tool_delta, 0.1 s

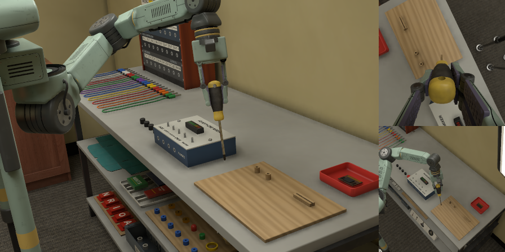R 39 356 1175, 6 96 -28, -100 6 -2, 30. Base. Camera 576, -3 34 94, 100 8 0

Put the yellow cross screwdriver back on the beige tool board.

R544484524503505487489
